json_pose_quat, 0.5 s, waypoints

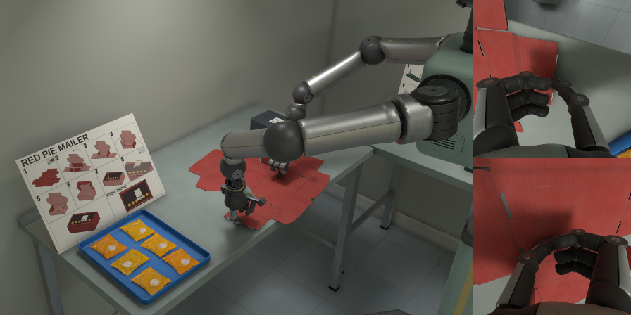R 586 -41 11, 0 34 -94, -1 94 34, 0, tips 0 8 140, 23 11 108, 0 11 108, -23 11 108. L 555 277 27, 1 -23 -97, -2 97 -24, 0, tips 0 4 148, 23 -11 108, 0 -11 108, -23 -11 108. Base. Camera -124 1383 1051, 46 -72 -52, -84 -55 2
{"right": {"position": [0.586, -0.041, 0.011], "rotation": [0.001, 0.006, -0.985, -0.175], "gripper": 0.000, "thumb": [0.000, 0.008, 0.140], "index": [0.023, 0.011, 0.108], "middle": [0.000, 0.011, 0.108], "ring": [-0.023, 0.011, 0.108]}, "left": {"position": [0.555, 0.277, 0.027], "rotation": [0.002, -0.012, 0.993, -0.118], "gripper": 0.000, "thumb": [0.000, 0.004, 0.148], "index": [0.023, -0.011, 0.108], "middle": [0.000, -0.011, 0.108], "ring": [-0.023, -0.011, 0.108]}, "base": [0.000, 0.000, 0.000]}

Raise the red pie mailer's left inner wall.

{"right": {"position": [0.583, -0.039, -0.002], "rotation": [0.004, 0.005, -0.985, -0.171], "gripper": 0.012, "thumb": [0.000, -0.020, 0.153], "index": [0.023, 0.011, 0.109], "ring": [-0.023, 0.011, 0.109]}, "left": {"position": [0.557, 0.248, 0.062], "rotation": [0.002, -0.011, 0.992, -0.123], "thumb": [0.000, -0.006, 0.142], "middle": [0.000, -0.012, 0.109]}, "base": [0.000, 0.000, 0.001]}
